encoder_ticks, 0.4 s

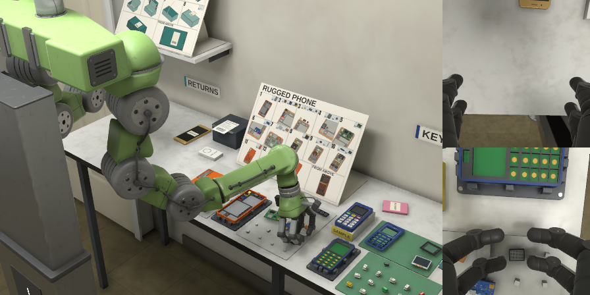R joints 19 -14 48 64 131 112 -62, 459 -388 27, 3 -25 -97, -100 -9 -1, 24, tips 18 -20 131, 18 20 130, -18 20 131, -18 -20 131. L joints 19 0 76 28 131 133 -158, 532 356 164, 0 0 -100, 0 -100 0, 126, tips 18 74 147, 18 -74 147, -18 -74 147, -18 74 147. Torso joints 782. Base. Camera -617 -1088 1077, 63 59 -50, 66 -75 -3
2267,1888,2599,2775,3536,3318,1342,24,18,-20,131,18,20,130,-18,20,131,-18,-20,131,2269,2051,2917,2370,3542,3556,249,126,18,74,147,18,-74,147,-18,-74,147,-18,74,147,782,0,0,2048

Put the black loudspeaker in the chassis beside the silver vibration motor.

2292,1918,2584,2742,3578,3328,1316,23,18,-20,131,18,20,130,-18,20,131,-18,-19,131,2269,2051,2917,2370,3542,3556,249,126,18,74,147,18,-74,147,-18,-74,147,-18,74,147,782,0,0,2048
